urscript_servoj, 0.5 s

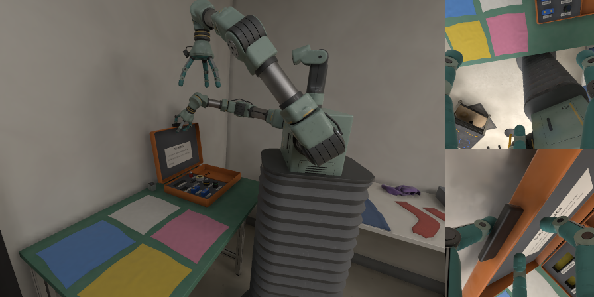R joints 95 47 -85 64 -137 82 16, 723 -462 358, 57 -21 -80, -75 28 -61, 59, tips 0 -39 147, 32 18 147, -32 18 147. L joints 142 0 -108 51 -95 142 -94, 454 -1 636, 0 0 -100, 0 -100 0, 142, tips 0 82 147, 71 -41 147, -71 -41 147. Torso joints 502. Base. Camera 246 818 622, 13 -95 -28, -99 -15 4
servoj([1.6647, 0.8142, -1.4866, 1.1095, -2.3963, 1.4371, 0.2816]) # right
rq_move(149) # right
set_thumb([0.000, -0.039, 0.147]) # right
set_index([0.032, 0.018, 0.147]) # right
set_middle([-0.032, 0.018, 0.147]) # right
servoj([2.4730, -0.0001, -1.8907, 0.8865, -1.6526, 2.4846, -1.6438]) # left
rq_move(0) # left
set_thumb([0.000, 0.082, 0.147]) # left
set_index([0.071, -0.041, 0.147]) # left
set_middle([-0.071, -0.041, 0.147]) # left
set_torso([0.502])
set_base([0.000, 0.000, 0.0000])

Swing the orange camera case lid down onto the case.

servoj([1.7265, 0.8413, -1.5208, 1.1850, -2.3783, 1.5670, 0.2539]) # right
rq_move(202) # right
set_thumb([0.000, -0.024, 0.143]) # right
set_index([0.016, 0.009, 0.142]) # right
set_middle([-0.016, 0.009, 0.142]) # right
servoj([2.4741, 0.0018, -1.8892, 0.8895, -1.6522, 2.4837, -1.6415]) # left
set_base([0.000, 0.000, -0.0006])
